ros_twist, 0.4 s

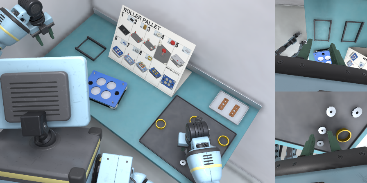R 264 -509 61, 0 1 -100, 2 -100 -1, 36. L 628 185 252, 1 0 -100, 77 -64 1, 48. Base. Camera -142 -366 1231, 49 9 -87, 14 -99 -2

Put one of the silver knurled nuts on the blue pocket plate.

right_twist: {linear: {x: -0.001, y: -0.003, z: -0.044}, angular: {x: -0.01, y: -0.02, z: 0.43}}
right_gripper: {position: 0.036}
left_twist: {linear: {x: 0.000, y: 0.000, z: 0.000}, angular: {x: 0.00, y: 0.00, z: 0.00}}
left_gripper: {position: 0.048}
cmd_vel: {linear: {x: 0.000, y: 0.000}, angular: {z: 0.000}}
